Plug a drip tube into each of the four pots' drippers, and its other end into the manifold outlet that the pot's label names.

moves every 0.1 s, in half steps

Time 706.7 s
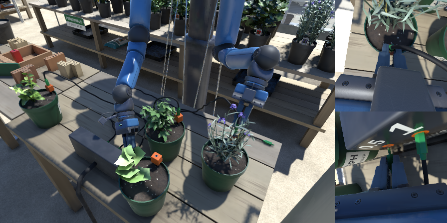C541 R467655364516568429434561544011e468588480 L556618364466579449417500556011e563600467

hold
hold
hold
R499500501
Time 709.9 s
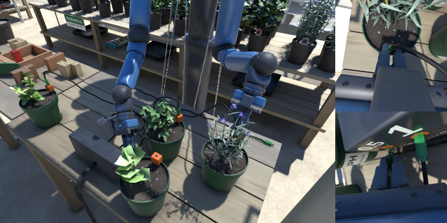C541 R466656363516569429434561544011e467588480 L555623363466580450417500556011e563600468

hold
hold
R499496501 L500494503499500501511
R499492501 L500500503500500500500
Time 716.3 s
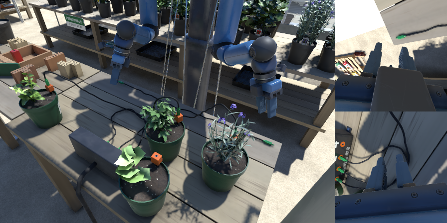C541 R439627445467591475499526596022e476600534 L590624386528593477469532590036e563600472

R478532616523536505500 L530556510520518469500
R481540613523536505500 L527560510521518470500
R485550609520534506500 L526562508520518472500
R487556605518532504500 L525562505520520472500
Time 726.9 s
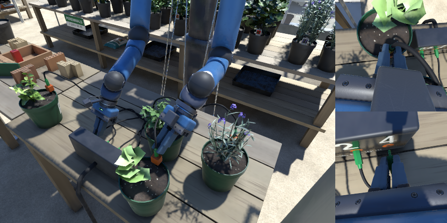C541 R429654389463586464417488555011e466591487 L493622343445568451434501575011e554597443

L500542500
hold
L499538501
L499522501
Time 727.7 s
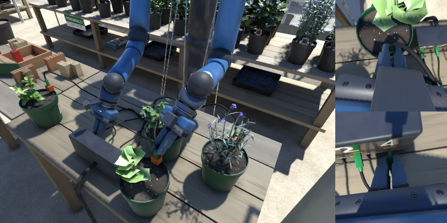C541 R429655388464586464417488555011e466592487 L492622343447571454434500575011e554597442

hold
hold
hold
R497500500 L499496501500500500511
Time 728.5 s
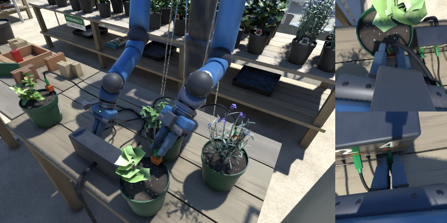C541 R428655388464586464417488555011e466591486 L492622343447571454434500575022e554597442

R494500489
R494500494500502500500
hold
hold
L497502500
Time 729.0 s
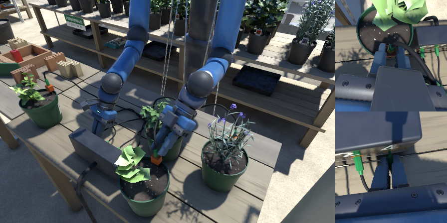C541 R428655387464586465417488555011e465590484 L493622343447571454434500575022e554597442

hold
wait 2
L496502499
hold
hold
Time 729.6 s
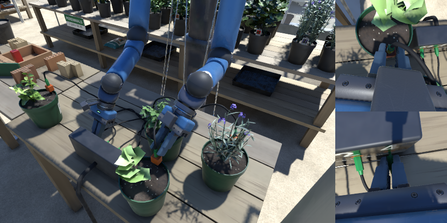C541 R428655387464586465417488555011e465590484 L492623343447571454434500575022e554597442

hold
R489498483497500503500
R480496472494500506500
R476496465492500506500
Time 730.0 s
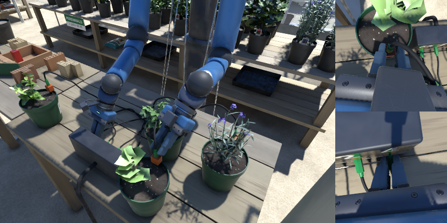C541 R427655386463586465418487555011e465589483 L492622344447571454434500575022e554597442

R471494458489498506500
R470494459
R473492462
hold
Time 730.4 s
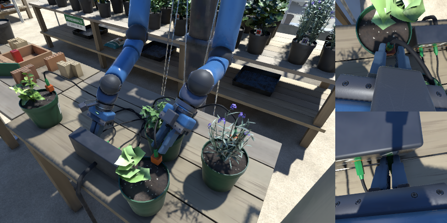C541 R426655385464586464417488555011e464588481 L493622344447571453434500575022e554597442

R476494465
R487496482494500503500
R499498499499500501500
R503500506500500500500
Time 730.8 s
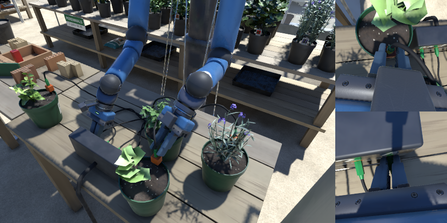C541 R426655385464586464417488555011e464589483 L492623342448572454434500575022e553597442

R504500510
hold
hold
hold
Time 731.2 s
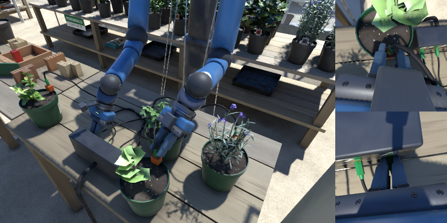C541 R426655385464586464417488555011e465590483 L492623342448572454434500575022e553597442

hold
R503500506
R500500503500500500511
R499500501
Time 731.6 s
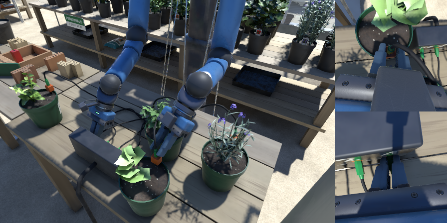C541 R426655385464586463417488555011e465590483 L492623343447571454434500575022e554597442

hold
hold
hold
hold
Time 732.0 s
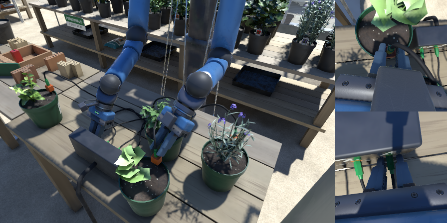C541 R426655385464586464417488555022e465590483 L492623343447572454434500575022e554597442

R501496501 L503496503
R509486506 L513482510
R513474513 L523468520
R513466521503502500500 L526458522
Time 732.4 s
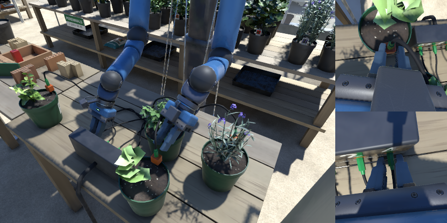C541 R428651387464586464417488555022e465591486 L495618345448571454434500575022e555597444

R514462531506504503500 L521450521499502499500
R512460548513508510500 L511434520499506499500
R506460565520512514509 L500418523499510501503
R502460572521512515500 L486404526496512504500
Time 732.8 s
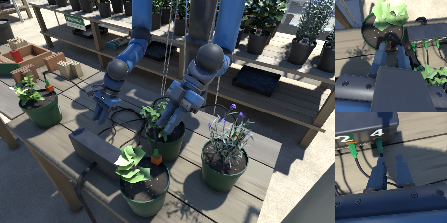C541 R430642399455586476422476558022e468593491 L497602350445570455438501579022e555597443

R501460574521512515536 L476398530496514507533
R502460572521514515500 L469396531496516507500
R502462566520514514533 L469400531496518507533
R502470552514510511500 L475418526497514506500
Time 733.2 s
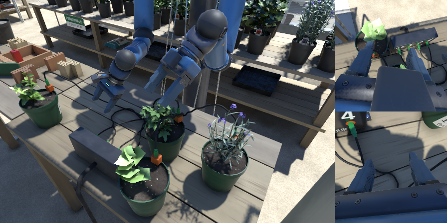C541 R431634413445583492431460560070e471596496 L491580357436566460448501585070e552595437

R500480537511506508500 L482442519499510504500
R500490520507504504500 L489470509
hold
hold
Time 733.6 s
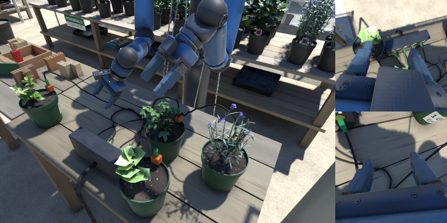C541 R431632417443582497433456560070e471596498 L489575359434565462450501587070e550593433

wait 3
L501498501
hold
L503498500
hold
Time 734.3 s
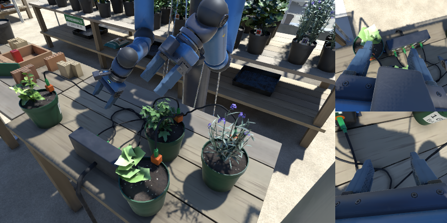C541 R431632417443582497433456560070e471596498 L489575359434565462450501587070e550593433

hold
hold
hold
hold
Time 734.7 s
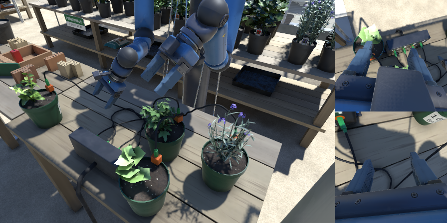C541 R431632417443582497433456560070e471596498 L489575359434565462450501587070e550593433

hold
hold
hold
hold
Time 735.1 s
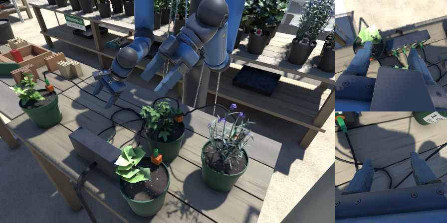C541 R431632417443582497433456560070e471596498 L489575359434565462450501587070e550593433

done
